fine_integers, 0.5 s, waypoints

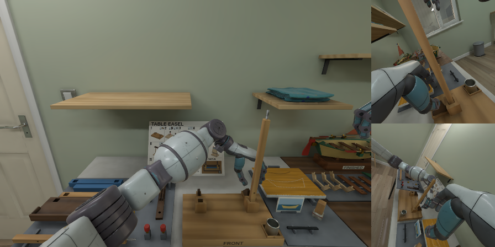R 644 -509 1207, 12 17 -98, 56 80 21, 54, tips 21 21 153, 34 95 155, 9 96 155. L 807 -263 943, -16 -21 -96, -4 98 -20, 34, tips 22 -31 153, 30 -86 155, 5 -86 154. Base. Head 0 20. Camera 242 0 1390, 94 0 -34, 0 -100 0
64387,-50945,120698,9155,29265,3102,5410,2137,2086,15328,3378,9513,15507,946,9558,15479,80708,-26284,94341,344,-29572,3073,3447,2172,-3091,15334,3008,-8571,15469,527,-8584,15443,0,0,0,7,3503

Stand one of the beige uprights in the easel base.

64384,-50958,120692,9155,29265,3105,5406,2137,2096,15329,3375,9517,15505,949,9562,15480,79900,-26333,91064,473,-29592,3098,3439,2157,-3093,15329,2959,-8619,15440,526,-8578,15444,-1,-4,0,-17,3513
